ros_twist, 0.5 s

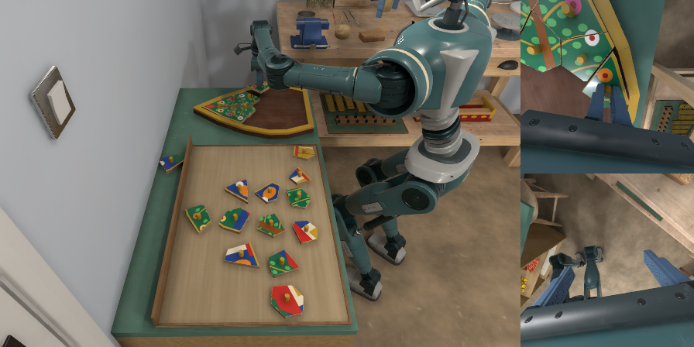R 356 -324 290, 0 0 -100, 0 -100 0, 110. L 590 148 78, 0 1 -100, 50 -86 -1, 11. Base. Camera -256 1040 801, 49 -51 -71, -73 -69 0

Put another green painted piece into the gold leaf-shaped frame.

right_twist: {linear: {x: 0.000, y: 0.000, z: 0.000}, angular: {x: 0.00, y: 0.00, z: 0.00}}
right_gripper: {position: 0.110}
left_twist: {linear: {x: 0.004, y: -0.004, z: -0.017}, angular: {x: -0.01, y: 0.00, z: 0.01}}
left_gripper: {position: 0.000}
cmd_vel: {linear: {x: 0.000, y: 0.000}, angular: {z: 0.000}}
